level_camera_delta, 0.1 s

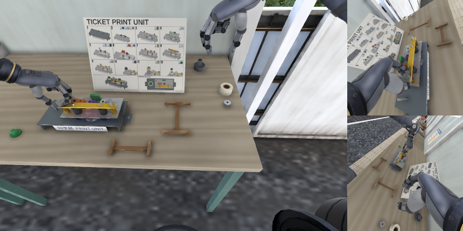R 127 234 441, 0 100 0, -99 0 11, 45, tips 15 17 124, 23 76 125, 7 76 125, -10 41 66, -21 39 60. L -401 415 412, -1 100 0, -86 -1 -51, 20, tips 16 -30 124, 25 -64 125, 6 -67 125, -10 -43 56, -22 -42 51. Base. Head -14 50. Camera 1377, -1 77 64, 100 1 0

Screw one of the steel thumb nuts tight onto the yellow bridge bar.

R500500500500500500501t500501500i500500500m500500500r500500500l500500500 L499499502500543500485t500476491i497514495m500514495r500500500l500500500 B500500500 E501500
